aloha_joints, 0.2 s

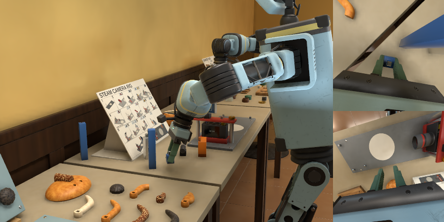R joints 108 54 -91 125 95 -91 -109, 367 -220 1060, 0 1 -100, -1 100 1, 27. L joints 94 71 -109 125 51 -72 99, 389 369 902, 28 19 -94, 56 -83 0, 25. Torso joints 498. Base. Camera -127 1586 1376, 39 -89 -22, -92 -39 -2
[1.645, 1.235, -1.905, 2.180, 0.890, -1.252, 1.726, 0.23, 1.877, 0.939, -1.586, 2.186, 1.650, -1.580, -1.902, 0.25, 0.498, 0.000, 0.000, 0.000]

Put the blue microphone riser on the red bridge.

[1.728, 1.220, -1.909, 2.257, 0.944, -1.322, 1.737, 0.00, 1.879, 0.940, -1.585, 2.187, 1.651, -1.582, -1.902, 0.25, 0.498, 0.000, 0.000, 0.000]
